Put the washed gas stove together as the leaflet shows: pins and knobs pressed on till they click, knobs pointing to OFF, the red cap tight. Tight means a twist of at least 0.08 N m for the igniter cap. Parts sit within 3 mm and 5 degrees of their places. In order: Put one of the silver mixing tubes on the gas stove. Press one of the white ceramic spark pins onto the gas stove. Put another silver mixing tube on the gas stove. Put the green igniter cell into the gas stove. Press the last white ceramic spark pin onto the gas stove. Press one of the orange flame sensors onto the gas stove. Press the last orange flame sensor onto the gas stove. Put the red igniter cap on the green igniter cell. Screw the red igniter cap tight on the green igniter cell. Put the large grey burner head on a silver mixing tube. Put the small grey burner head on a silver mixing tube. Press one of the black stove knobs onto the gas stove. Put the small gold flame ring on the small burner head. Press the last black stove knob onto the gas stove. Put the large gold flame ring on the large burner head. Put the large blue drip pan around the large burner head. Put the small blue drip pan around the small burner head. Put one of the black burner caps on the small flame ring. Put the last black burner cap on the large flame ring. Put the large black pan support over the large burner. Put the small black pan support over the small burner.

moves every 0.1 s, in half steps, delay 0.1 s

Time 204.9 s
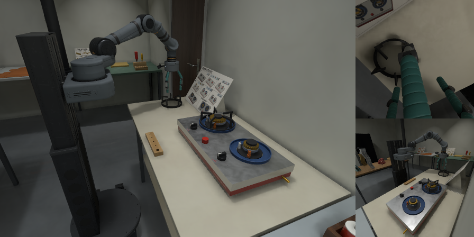C527 R491613591500600499553499415110e456506558

R480566537
R494558517
R501542504
R503520500
R501508499
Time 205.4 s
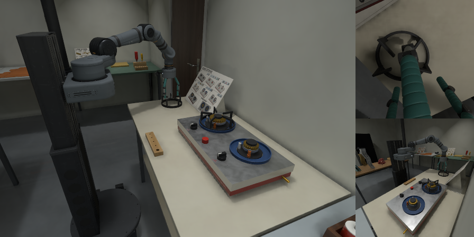C527 R488626596500600499554499416110e456515562

hold
hold
hold
R501512501
R501524501
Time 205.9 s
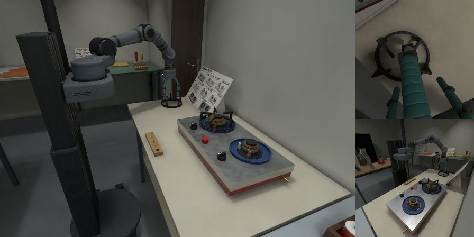C527 R488627596501600500554500416110e456516562

R503530500
R503528500
R500518500
R499506501500500500500
hold
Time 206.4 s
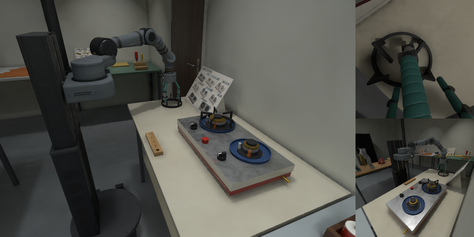C527 R489632596500600500554500416110e457521563

hold
R501502499500500500460
R501500499500500500460
R500500500500500500460
R500500500500500500460
R500500500500500500460
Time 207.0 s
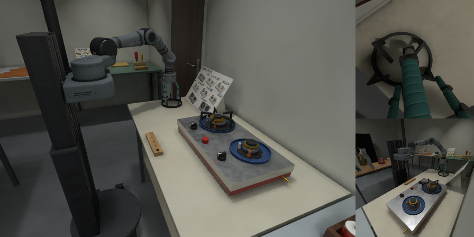C527 R489632596500600500554500416097e457521563

R500500500500500500490
R500500500500500500490
R500500500500500500490
hold
hold
R500486500
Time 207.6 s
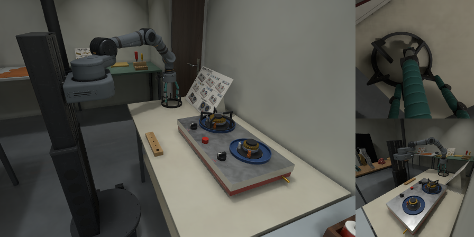C527 R489632596500600500554500416096e457521563

R500474500
R501464501
R500462500
R500474500
hold
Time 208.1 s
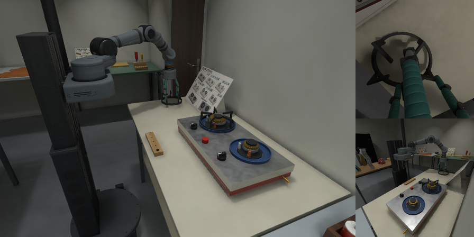C527 R489626596500600499554499416096e456516562

R499496501
hold
B500499500
B500492500
R501496499 B500478500
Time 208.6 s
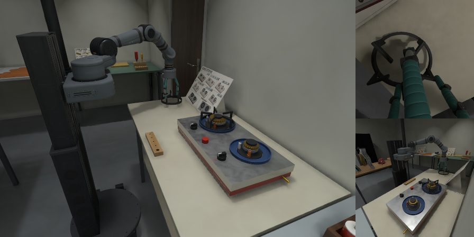C527 R489626596500600499554499416096e456516562

R503494497503500500500 B500463500
R504492493 B499451500
B499444500
B500441500
B500442499
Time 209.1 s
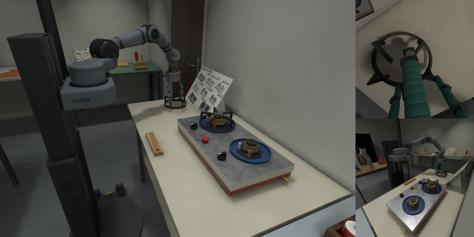C527 R498626571500600500554500416096e466516537

B499449499
B499459500
B500472500
B500487500
hold
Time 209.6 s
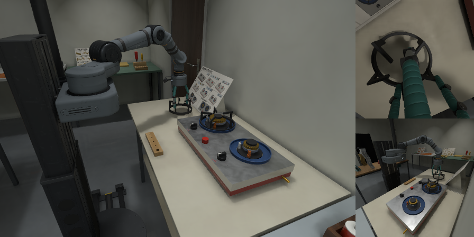C527 R506625552500600500553500415096e473516519

hold
hold
hold
hold
hold
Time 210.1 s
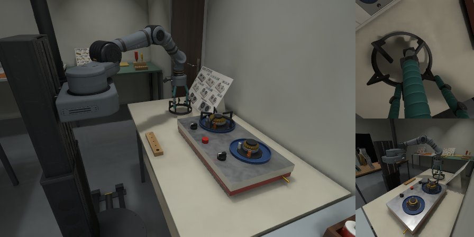C527 R505626553500600500553500416096e473516519

R499496501501500499500
hold
hold
R500478497
R501458496
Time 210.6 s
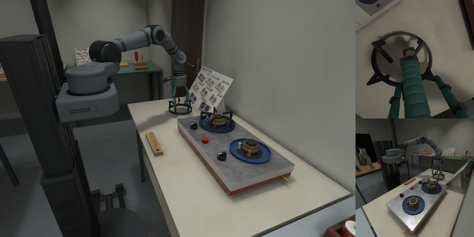C527 R505625553500600500553500416096e473516519

R511438480
R521430459
R535426439
R538432428
R542434420
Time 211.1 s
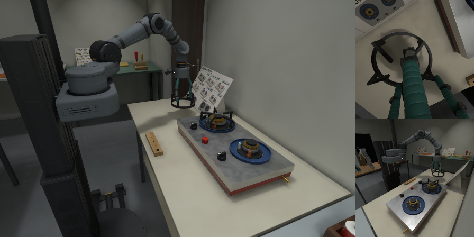C527 R511608541500600500554500416096e474499510

R542436420
R542436420
R543436419
R543436419500502500500
R545436418
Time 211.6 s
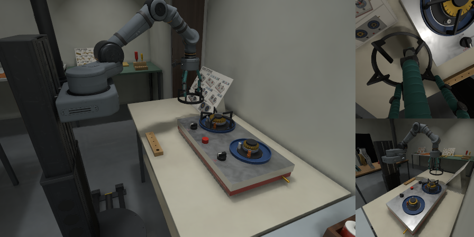C527 R521593522500600500554500416096e478488498

R545444415500504500500
R547454412
R547472409501504499500e522492449
R552482405
R550490406
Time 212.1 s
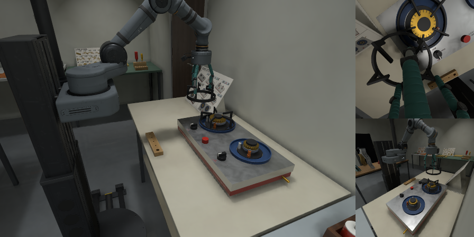C527 R533582499500600501552501414096e483481483

R553494403500504497500
R550498403
R550496403500504500500
R550494406500504500500
R552496405500504497500
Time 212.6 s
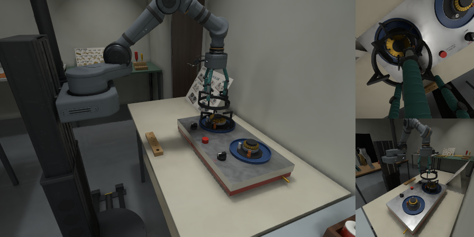C527 R547581473499600500549500413096e493482468

R550496406501504496500
R550496403
R552496405501504499500
R550498406
R552500405
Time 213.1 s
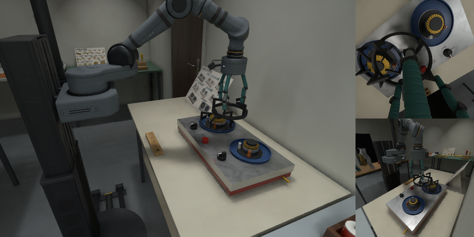C527 R561582447500600500547500412096e504487452

R550502406500502497500
R549506405500504497500
R549516411
R542542423e538558447
R533566440e534566460
